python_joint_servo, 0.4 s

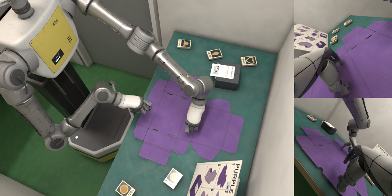R joints 11 19 -51 124 -18 -77 41, 507 -55 66, 29 0 -96, 92 28 28, 28, tips 15 20 122, 16 82 124, 7 47 81, -11 43 72. L joints 65 4 -34 33 74 -68 -66, 746 -26 15, 0 0 -100, -5 100 -1, 43, tips 12 -10 130, 16 -91 132, 7 -47 80, -11 -44 72. Torso joints 759. Base. Camera 874 -486 1188, -29 39 -87, 91 39 -13
right.servo_j([0.185, 0.332, -0.889, 2.171, -0.310, -1.350, 0.710])
right.gripper.move(0.028)
right.move_thumb(0.015, 0.020, 0.122)
right.move_index(0.016, 0.082, 0.124)
right.move_middle(0.007, 0.047, 0.081)
right.move_ring(-0.011, 0.043, 0.072)
left.servo_j([1.130, 0.076, -0.596, 0.569, 1.293, -1.186, -1.146])
left.gripper.move(0.043)
left.move_thumb(0.012, -0.010, 0.130)
left.move_index(0.016, -0.091, 0.132)
left.move_middle(0.007, -0.047, 0.080)
left.move_ring(-0.011, -0.044, 0.072)
torso.move(0.759)
base.move(0.000, 0.000, 0.000)

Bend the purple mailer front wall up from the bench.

right.servo_j([0.099, 0.344, -0.915, 2.047, -0.422, -1.155, 0.774])
right.move_thumb(0.015, 0.021, 0.122)
right.move_middle(0.007, 0.046, 0.081)
right.move_ring(-0.011, 0.043, 0.071)
left.servo_j([1.134, 0.064, -0.580, 0.507, 1.329, -1.170, -1.210])
left.gripper.move(0.044)
left.move_thumb(0.012, -0.009, 0.131)
left.move_index(0.017, -0.092, 0.132)
left.move_middle(0.007, -0.047, 0.081)
torso.move(0.757)
